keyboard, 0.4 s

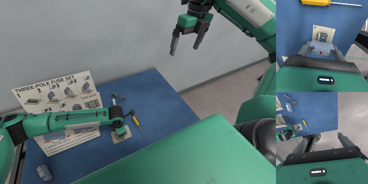R 193 235 424, 0 100 0, 92 0 40, 110. L -107 671 241, -2 100 -1, 41 0 -91, 78. Base. Camera 723, 0 77 64, 100 0 0

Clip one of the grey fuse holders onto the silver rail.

L> x10
